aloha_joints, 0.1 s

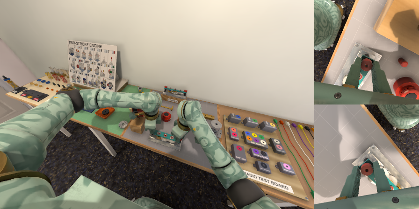R joints 44 -3 -45 93 132 164 99, 435 5 63, -1 1 -100, -87 49 1, 26. L joints 75 40 -86 110 102 -105 29, 435 158 64, 0 1 -100, 96 26 0, 21. Torso joints 302. Base. Head 20 45. Camera 156 28 561, 66 24 -71, 34 -94 0
[1.315, 0.690, -1.493, 1.919, 1.786, -1.828, 0.500, 0.19, 0.760, -0.057, -0.793, 1.616, 2.304, 2.857, 1.735, 0.24, 0.302, 0.000, 0.000, 0.000, 0.349, 0.785]

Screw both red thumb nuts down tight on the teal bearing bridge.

[1.333, 0.687, -1.517, 1.918, 1.787, -1.809, 0.760, 0.33, 0.794, -0.028, -0.838, 1.611, 2.441, 2.777, 1.586, 0.33, 0.303, 0.000, 0.000, 0.000, 0.348, 0.785]
